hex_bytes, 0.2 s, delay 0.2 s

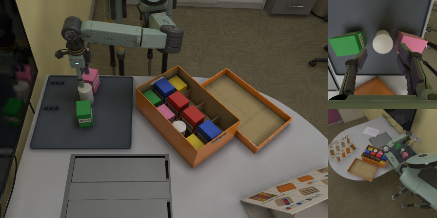R -282 932 882, 0 100 0, -4 0 100, 65. Base. Camera 1098, 5 79 62, 100 -6 0

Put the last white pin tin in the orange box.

8057F593F800800800758800800800
